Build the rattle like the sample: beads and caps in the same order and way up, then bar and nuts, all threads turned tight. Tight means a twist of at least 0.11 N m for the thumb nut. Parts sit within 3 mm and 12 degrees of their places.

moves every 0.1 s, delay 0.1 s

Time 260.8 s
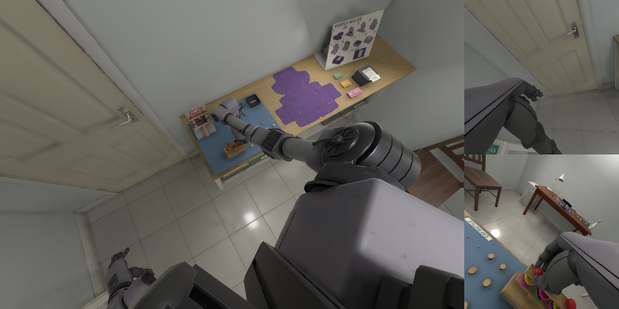C572 R515719347500600500556500417012t515533624i522560626m505560625r489540566l473538559e541643306 L413674204500600500586500448096t515512623i526395624m505394625r484394622l460398603e503651158

R501500500500527501500l500500497
R501500499500537501500i499493498m500494498r500500497
R501500499500546500500t502514496i499492498m500494498r500500497l500500498
R500500499500551500500t503518494i499490497m500492497l500500498
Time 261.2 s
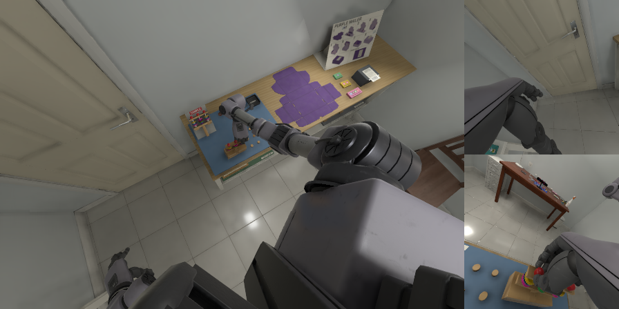C572 R515719347500600500517500401010t514534624i522559625m505559624r489540563l473538557e547642310 L413674204500600500586500448096t515512623i526395624m505394625r484394622l460398603e503651158

R500500499500555501500t504520493i499489496m500491496r500500497l500500498
R500500499500556501500t503519494i499490497m500492497l500500498
R500500499500555501500t503517494i499491497m500493497r500501497l500501498
R500500499500556501500t503515495i499492497m500494498r500501497l500501498
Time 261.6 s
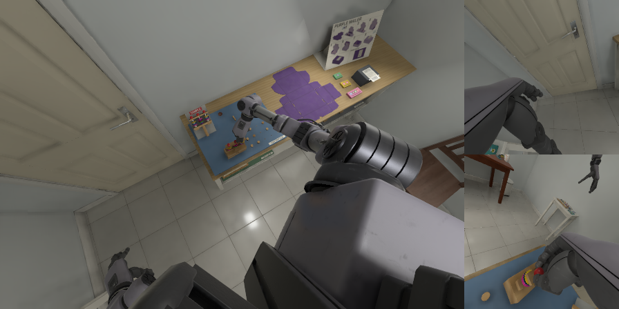C572 R515719347502600501441501420010t514534624i521559625m505559624r489540559l473538554e569639312 L413674204500600500586500448096t515512623i526395624m505394625r484394622l460398603e502651158

R500500499500556501500t503513496i499493498m500495498l500501498
R500500499501555501500t503511496i500494498r500501498
R500501499501554501500t502510497m500496498l500501499
R499501499501550501500t502509497i500494498r500502499l500501499
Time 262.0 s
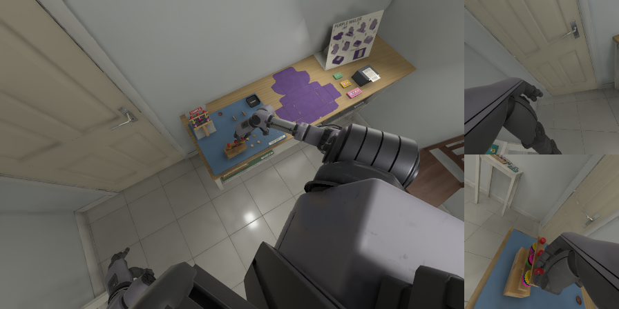C572 R515719347502600499400502498010t515534624i522559625m505559624r488542556l473539552e593636301 L413674204500600500586500448096t515512623i526395624m505394625r484394622l460398603e502651158

R499500500502548501500
R499500500502547501500t502511497l500501499
R499500499502547501500t502512497i499493498
R499500500502548500500t502513496m500495498
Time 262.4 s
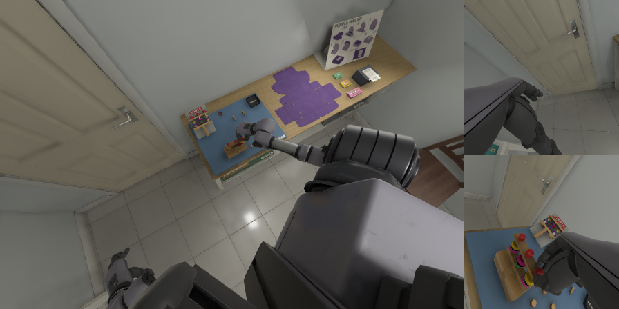C572 R515719347500600499418501557011t515534624i522559625m505559624r488543555l472540551e593641287 L413674204500600500586500448096t515512623i526395624m505394625r484394622l460398603e503651158

R499500500501550499500
R499500500501553499500t502511497m500496499
R499500501501555499500
R499500501501555499500t502510497i500494498
